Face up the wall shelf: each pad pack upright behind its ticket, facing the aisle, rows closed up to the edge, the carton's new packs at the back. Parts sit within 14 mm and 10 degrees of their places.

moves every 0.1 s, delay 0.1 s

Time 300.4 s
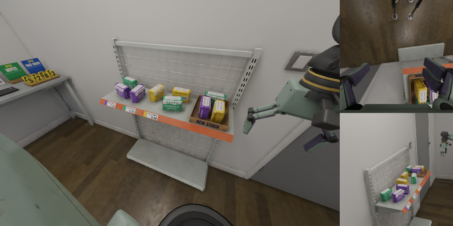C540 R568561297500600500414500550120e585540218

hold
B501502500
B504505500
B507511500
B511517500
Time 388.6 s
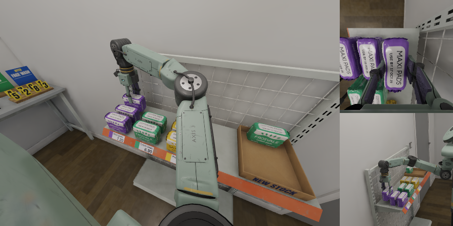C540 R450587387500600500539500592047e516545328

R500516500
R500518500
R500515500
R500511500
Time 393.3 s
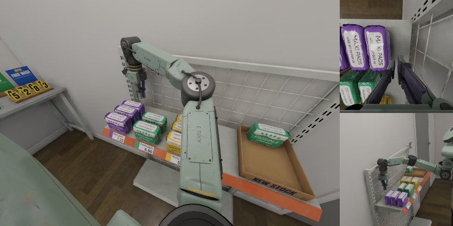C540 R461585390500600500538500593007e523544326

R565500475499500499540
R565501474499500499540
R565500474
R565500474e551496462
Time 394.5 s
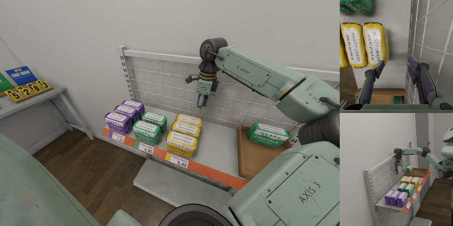C540 R544583357500600500538500592061e585544277

R564500475
R564501475
R564501475
R563500475
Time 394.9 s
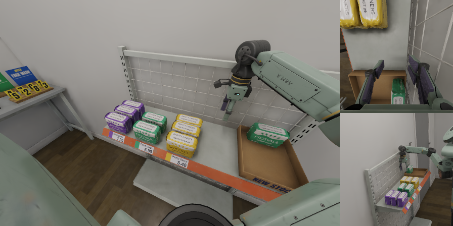C540 R567583348500600500538500592061e591548264

R564500475
R562500476
R556500478
R548500481e498492481
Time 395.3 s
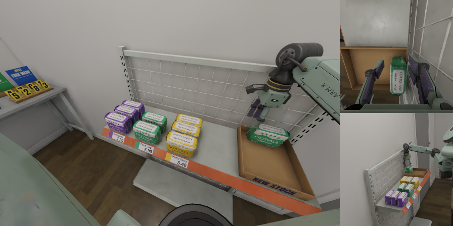C540 R597583336499600500538500592061e594552250

R531500487e496487487
R515499494e497492494
R506500499
hold
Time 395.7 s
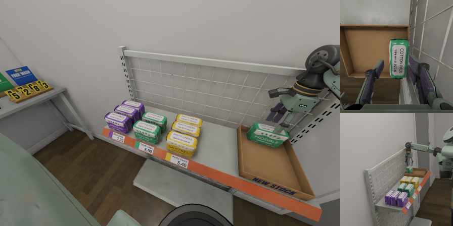C540 R608583331500600500538500592061e593549247

hold
hold
R500500500
R500501500501500500500
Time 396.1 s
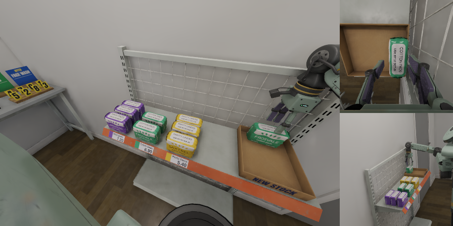C540 R608583332500600500538500592061e593549247

R500505501505501498500
R501510503509502496500
R501512502510501496500
R500513500509500497500
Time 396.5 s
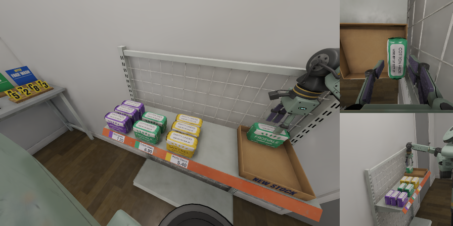C540 R609586332504600508540491591061e594552240

R500514499505500498500
R500515500
R500516501
R500515500
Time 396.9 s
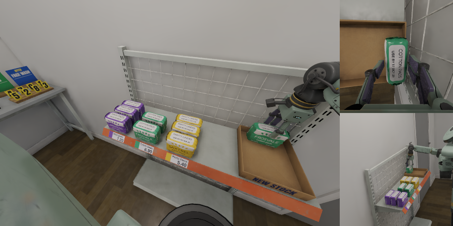C540 R609592332506599514539484591061e595555237

R500512499
R500508500498500501500
R500502501494500503500
R500499501491500504500
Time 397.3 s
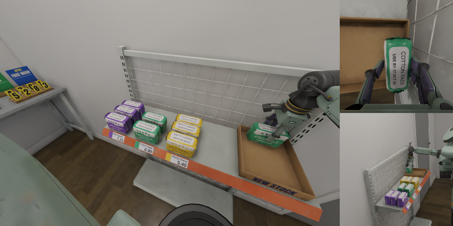C540 R609597332505599512539487591061e596556239

R500498500491500504500
R500498500493500503500
R500498500496500501500
hold
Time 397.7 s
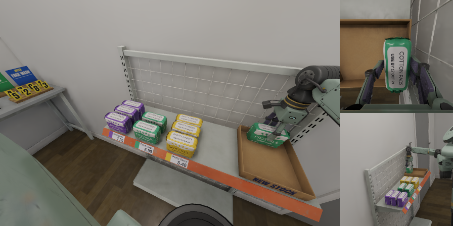C540 R609596332500600501540499592061e595554245

hold
R500500500500500500486
hold
hold
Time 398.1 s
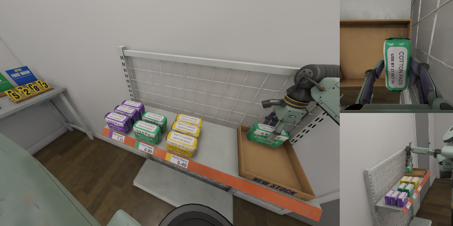C540 R609596332500600500540500592057e595554245

hold
hold
hold
hold
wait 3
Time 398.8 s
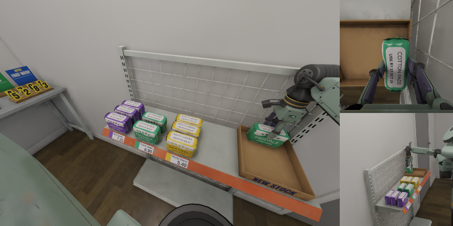C540 R609596333500600500540500592048e595554245

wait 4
R498494500
R494484501
R482466506
R469452510
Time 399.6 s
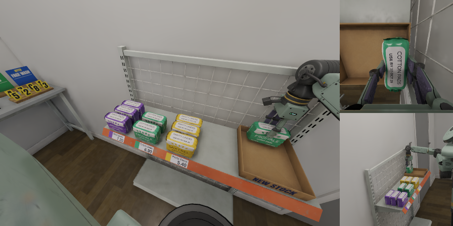C540 R607591333500600500540500592048e595553245

R454451515
R443459518
R439478520
R438491520
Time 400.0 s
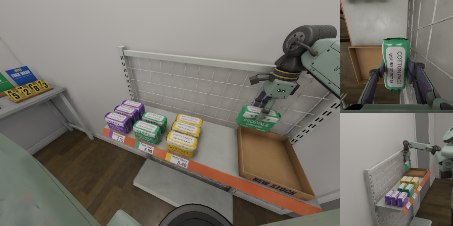C540 R587573339501600500540500592048e590542253

R437499520500499501500
R439500519
R437500520
R438500520e489501538
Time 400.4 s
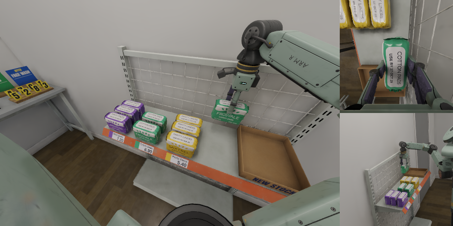C540 R561572348500600500539500592048e586537263

R438500520e487502541
R438501520
R439500519e479500542
R438499520e476505545
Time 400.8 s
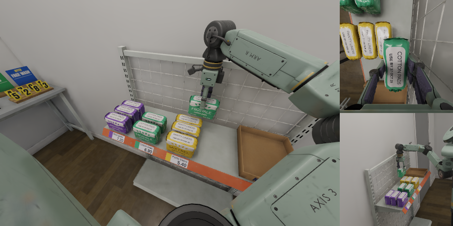C540 R531572357501600500539500592048e577536284

R438500520
R438500520
R438499519e464499539
R440501519e463508542
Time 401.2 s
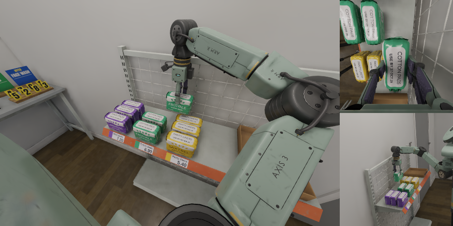C540 R505571365500600500539500592048e564536301

R449508517e468511535
R461516513
R478526507
R490534503
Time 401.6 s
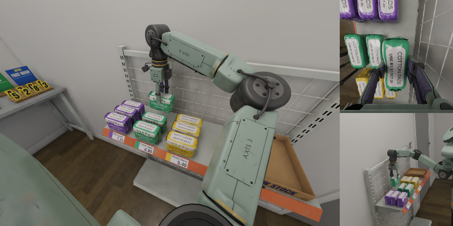C540 R488578371501600500539500592048e553540313

R498530501
R500519500
R501508500
hold
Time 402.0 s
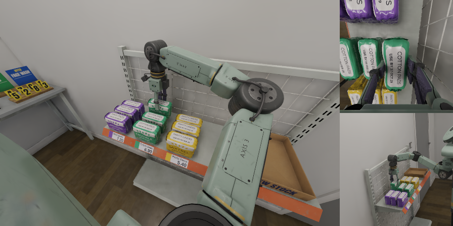C540 R487587371500600500539500592048e555544314

hold
hold
hold
hold
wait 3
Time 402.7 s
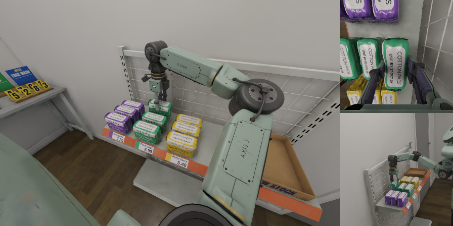C540 R488587371500600500539500592048e555544314

hold
hold
hold
hold
hold
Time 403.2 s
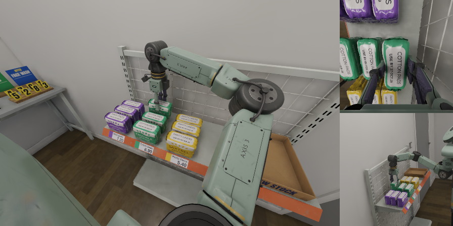C540 R488587371500600500539500592048e555544314

hold
R500501500
R500505500500499500500
R500511500
R500515500
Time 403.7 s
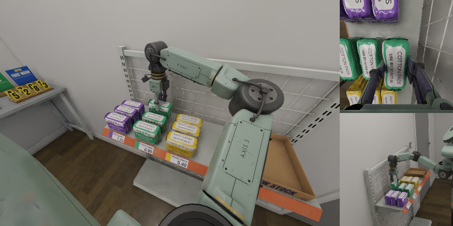C540 R488589371500600500538500592048e556545314

R500517500
R500515500500499500500
R500511500
R500507500
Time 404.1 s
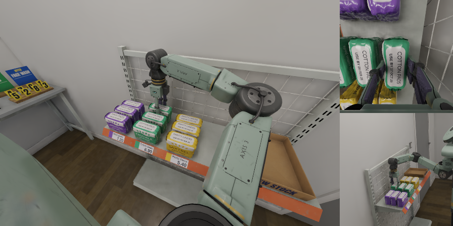C540 R488595371500600500537500593048e557548314

R500505500500500500509
hold
R500500500
hold
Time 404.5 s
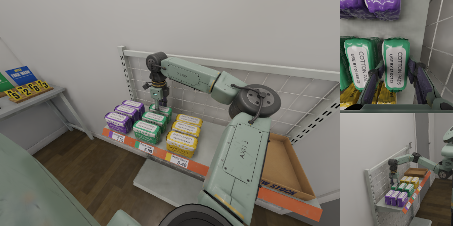C540 R488597371500600500537500593057e557548315

hold
hold
hold
R500492500
R500483500
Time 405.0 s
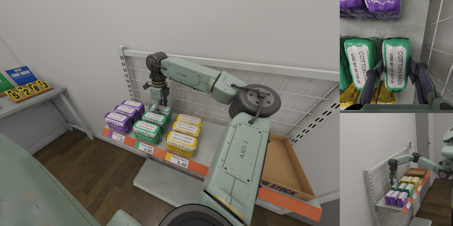C540 R488596371500600500537500593057e557548314

R500478501
R501478503500500500490
R504484510500500500460
R507491516500500500460
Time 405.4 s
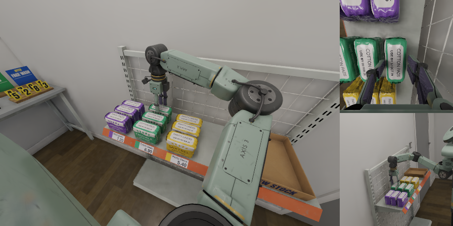C540 R488588372500600500537500593054e555544314

R508498520500500500460
R508502520500500500465
R507507516
R505514510
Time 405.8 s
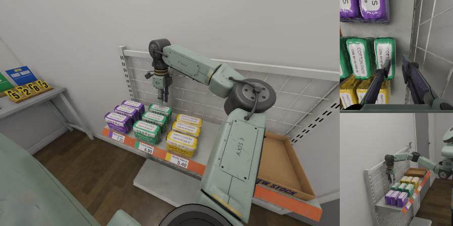C540 R491587380500600500537500593021e552546316

R502522505
R500528502
R500530500
R500528498
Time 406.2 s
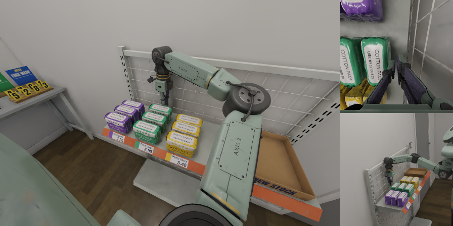C540 R492597382500600500537500593005e554551318

R499520497
R498513495
R497506491
R496502489
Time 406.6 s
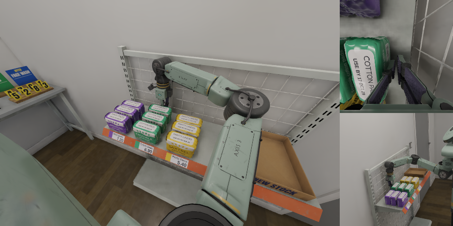C540 R491604380500600500537500593005e556553317

R495499488
R495499489
R496500491
R497500495
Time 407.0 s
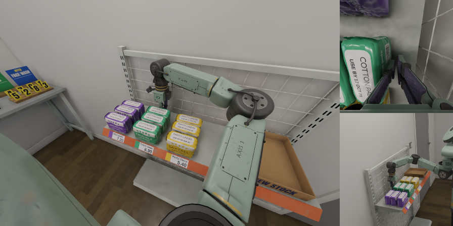C540 R490604376500600500537500593005e557553316

hold
R499500499
hold
hold
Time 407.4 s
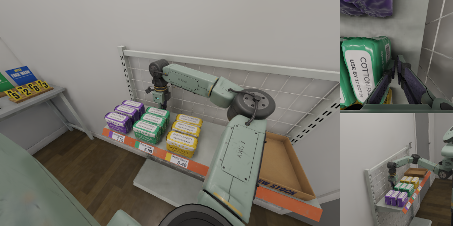C540 R489604375500600500537500593005e557552316

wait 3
R503493506
R505483510
R503465507
R499451499
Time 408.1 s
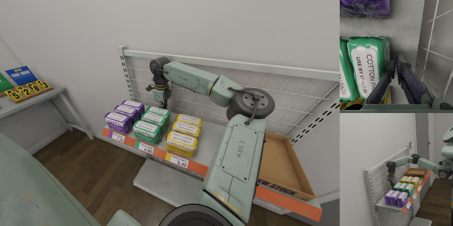C540 R490600377500600500537500593005e556550316

R493444485
R488449471500500500540
R482466455500500499540
R477485445500500499540
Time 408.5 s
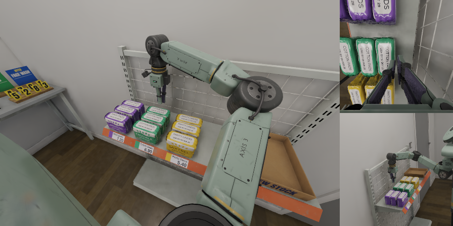C540 R487578369499600501537500593007e554539311

R474496439499500500540e508499494
R473500436499500500540e507505499
R474501436499501500540
R475501437499501500540e498499501
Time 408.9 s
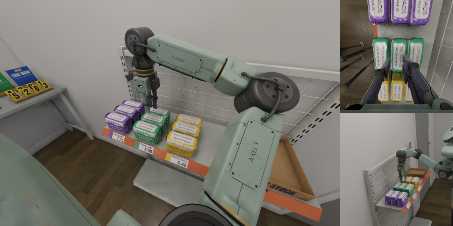C540 R476576344500600501537499593040e556538309

R476501442499500500540e494505507
R480502452499500501540e492503507
R487501469498500501540
R493500482498500500539
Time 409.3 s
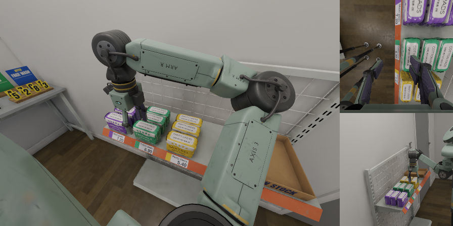C540 R467576322500600501538499593075e554537310

R497501493499500500500
hold
hold
hold
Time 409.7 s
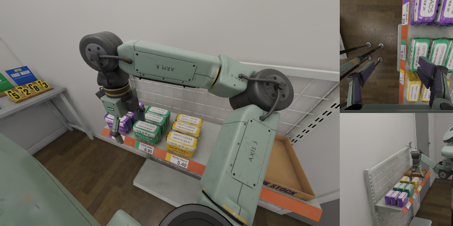C540 R466576319500600500538499593106e553537311

hold
hold
hold
hold
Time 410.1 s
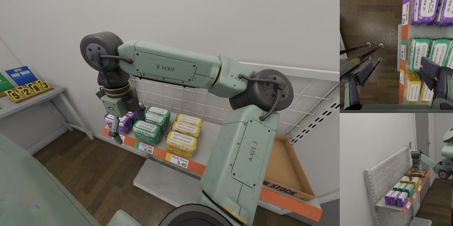C540 R466576319500600500538500593110e553537311

hold
hold
hold
hold
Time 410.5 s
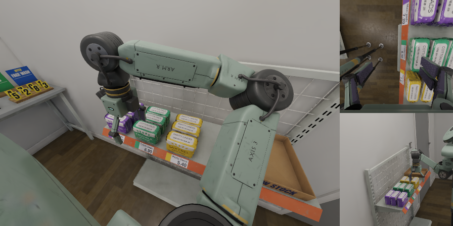C540 R466576319500600500538500593110e553537311

done
